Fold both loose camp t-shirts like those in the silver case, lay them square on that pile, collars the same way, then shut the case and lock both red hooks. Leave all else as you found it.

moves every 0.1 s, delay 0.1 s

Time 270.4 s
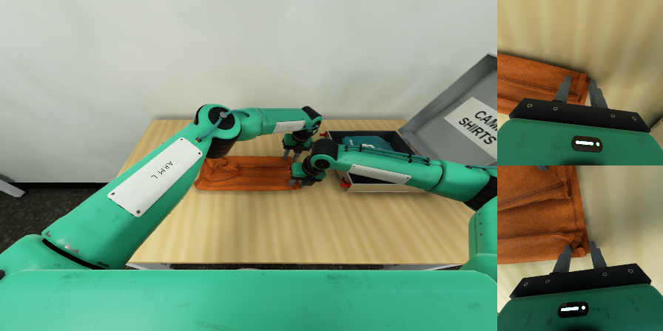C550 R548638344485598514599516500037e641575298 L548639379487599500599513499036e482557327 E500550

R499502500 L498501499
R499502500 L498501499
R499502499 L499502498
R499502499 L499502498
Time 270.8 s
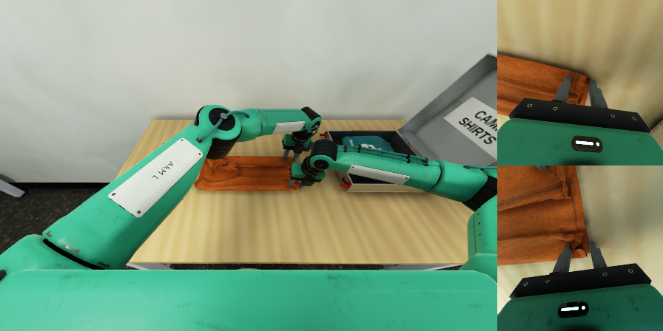C550 R548639344485598514599516500037e640575298 L548639379487599500599513499036e482557327 E500550

L498501499
R498502499500500500495 L498501499500500500496
L497501499
R497501499500500500495 L497500499500500500492
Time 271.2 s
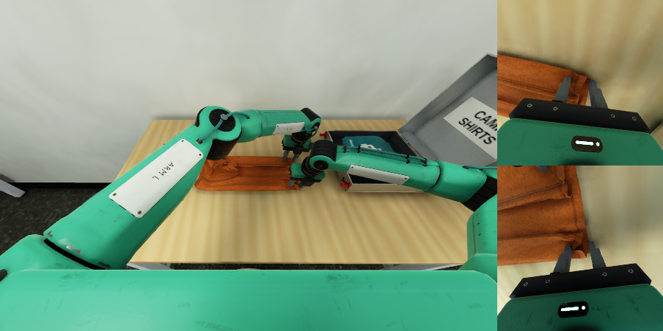C550 R548640345485598515599515500032e640576298 L548640379487599500599513499034e482558327 E500550

R496501499 L496500499
R496501499500500501495 L496500499500500500497
R497501499 L496501499
R498501499500500500495 L496500499500500500494
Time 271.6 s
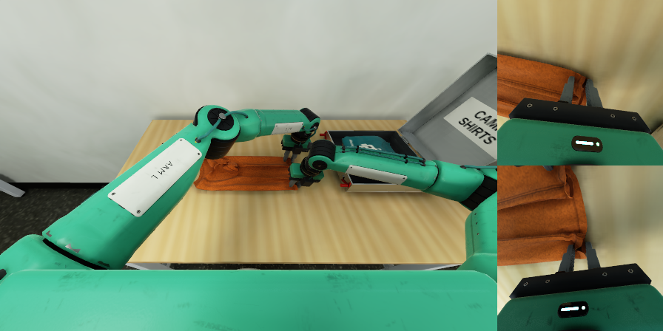C550 R547640345484598515599516500022e640576298 L548640379487599500599513499023e481557327 E500550

R497501499
R496501499500500500495 L496501499500500500495
L496501499
R498500499
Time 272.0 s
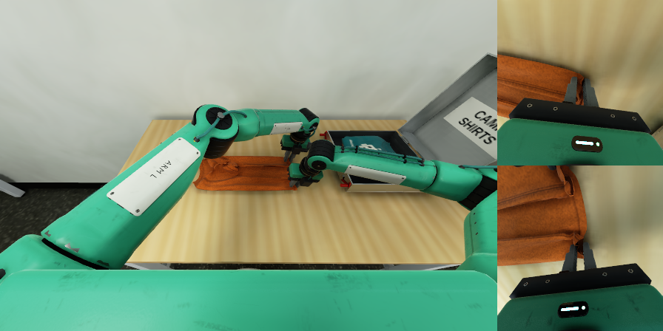C550 R546640345484598515599516500013e639576299 L547641379488599500599512499013e481557328 E500550

hold
hold
hold
R499501499500500500493 L498500499500500500493
R499501499500500500493 L498500499500500500493
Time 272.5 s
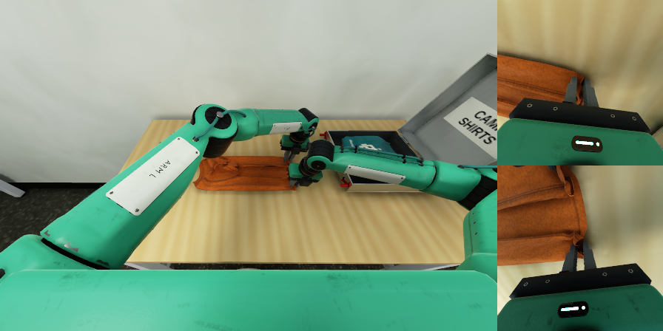C550 R546640345484598515599516500013e639576299 L546641379488599500599512499013e480557328 E500550

hold
hold
hold
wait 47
R498495499499500499500 L498495498500500499500
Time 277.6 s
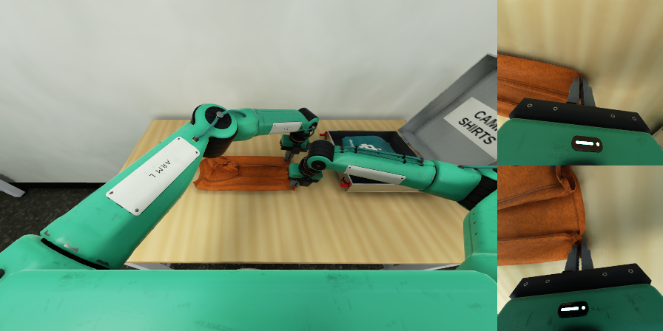C550 R546640345484598515599516500006e639576299 L546640379487599500599513499005e480557328 E500550

R497488499499500498500 L497488498
R495479498500500497490 L495479499500500498500
R493472498500500496500 L492471499500500497500
R489466497500501495500 L489465498500500496500
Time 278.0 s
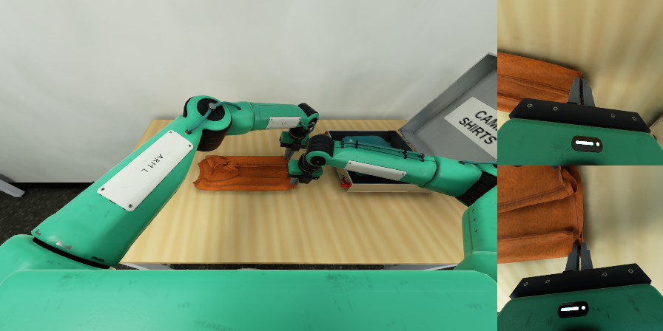C550 R545634344487598514599513500005e638575301 L545634379489599500599511499004e477553329 E500550

R486464498499500494500 L486463498500500495500
R484464498499500493500 L483464499500500495500
R482467499499500493500e476481526 L481467499500499495500
R479472499500500493500 L479470499500500494500
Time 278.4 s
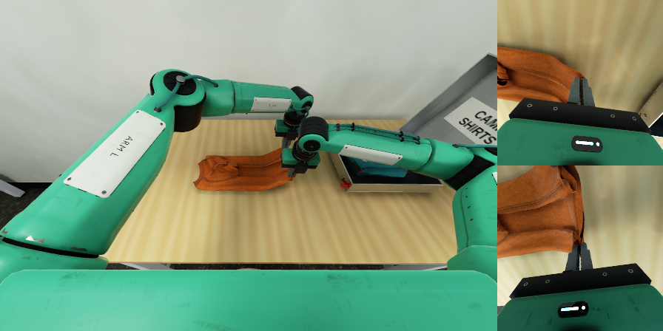C550 R539619344496599513600504499005e632569309 L539620379496600501600504499004e465541333 E500550

R476475499500500492500 L475474499499500493500
R471476499500500492500 L471477499499500492500
R466478500500500492500 L466478499500500492500
R461480500500500491500e452472529 L462479499500500492500
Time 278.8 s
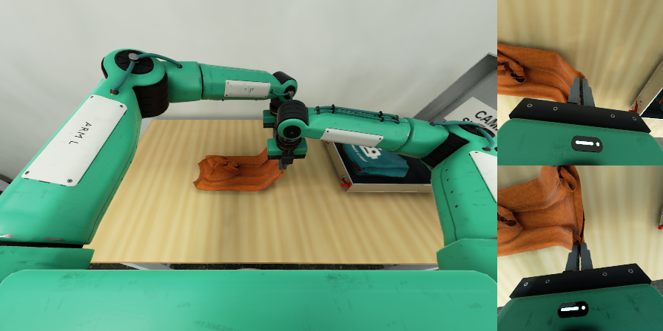C550 R529609344507599513600493499004e619562320 L529609379507600500600493499004e448533334 E500550

R458481500500500491500e447458527 L459482499499500492500e472494500
R457483500500500491500e444456522 L457485499499500491500e446499494
R457488499500500492500e444459516 L456488499500500490500
R458491500500500492500e444470512 L457491500500500490500
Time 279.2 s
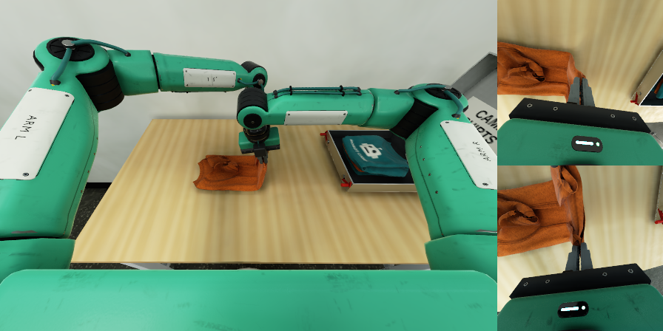C550 R512602344520597513598480499004e596547331 L512602379519598500598481499004e426529333 E500550

R460497500500500492500e445478508 L460498499500500492500
R461502500500500493500e444483505 L462503499500500492500
R461507500501500492500e443493503 L462508499500500492500
R461513499500500492500e443502501 L460514499500500492500
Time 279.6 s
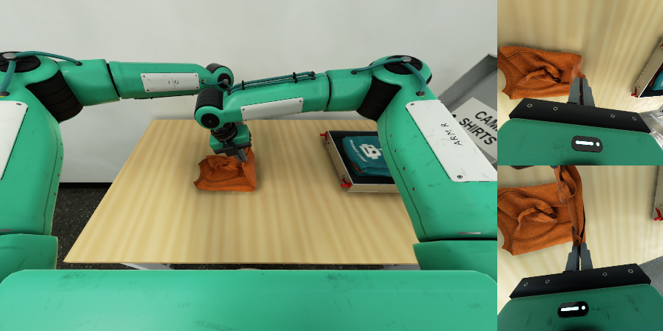C550 R495602344531594513595468499004e573536335 L495602379531595500595469499004e404532328 E500550

R461517499500500493500e442497496 L461517500499500493500
R464519500501500493500e445498493 L464519500499500493500
R467520500501499493500e448509492 L467521499500500493500
R471522499500499494500 L470523499500500493500
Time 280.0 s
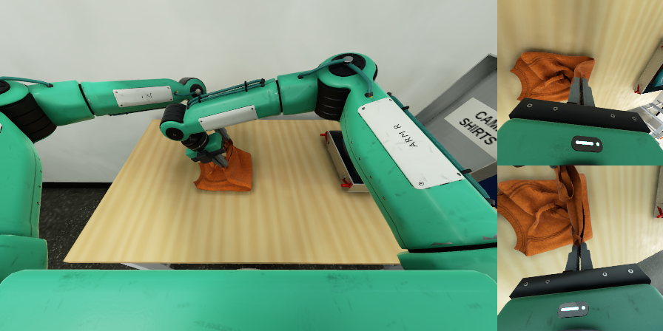C550 R479609344543590513590457499004e548535334 L479609379542591499591458500004e388540321 E500550

R475524499500500494500 L474524499500500493500
R478527500500500494500 L478527500500500494500
R480530499500500494500 L480530499500500494500
R484529499501499495500 L483529499500500495500
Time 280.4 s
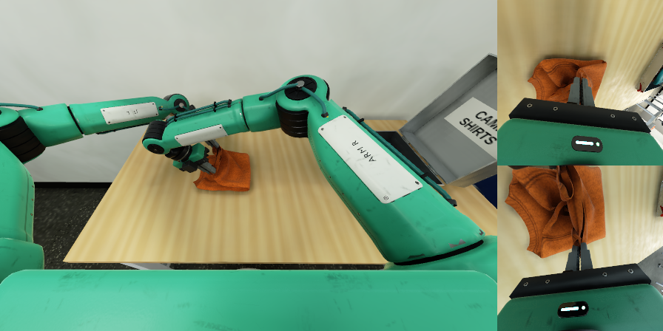C550 R468620345551585512586449499004e530543330 L468621379551586499586449499004e378550314 E500550

R488526499501499496500e480537492 L487525499501500496500e496512496
R492520499e491546495 L493519499501500497500e497513497
R497515499500500498500e497545495 L496513499
R500508499e498528496 L497507499
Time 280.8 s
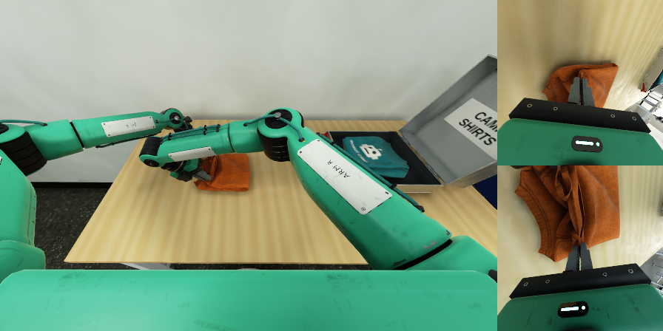C550 R463631345555583513583445499004e522558327 L463631379556583500583444499004e374558311 E500550

L499501500
hold
hold
hold
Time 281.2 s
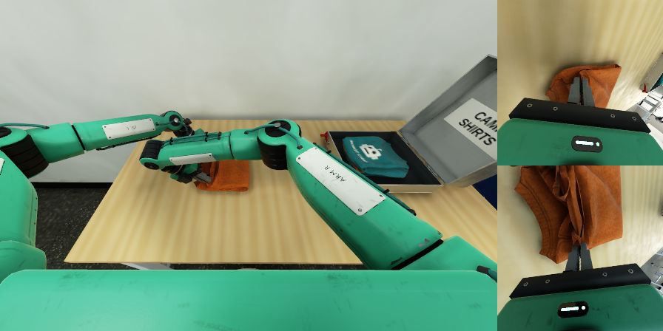C550 R462633345556582513583444499004e522565326 L462633379556583500583444499004e374559311 E500550

hold
R502499499 L502498499
R503499498
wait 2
L501499499
